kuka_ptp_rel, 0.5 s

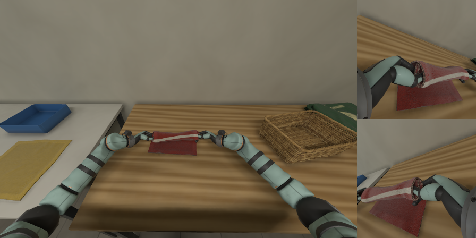R joints 41 38 -30 83 -107 44 -146, 596 -91 55, -8 93 -37, 97 -1 -22, 0, tips 31 53 97, 15 58 104, 4 29 99. L joints 37 36 -21 83 -109 51 -153, 595 120 54, -7 -93 -36, -97 -1 23, 0, tips 27 -36 102, 17 -48 106, 6 -40 103. Torso joints 211. Base. Head 0 30. Camera 172 0 544, 77 0 -64, 0 -100 0

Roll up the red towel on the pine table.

R: PTP_REL {A1 -0.51, A2 -3.44, A3 1.07, A4 -5.34, A5 4.61, A6 -3.93, A7 -11.44}
L: PTP_REL {A1 0.24, A2 -2.97, A3 0.58, A4 -5.64, A5 4.23, A6 -3.38, A7 -10.96}
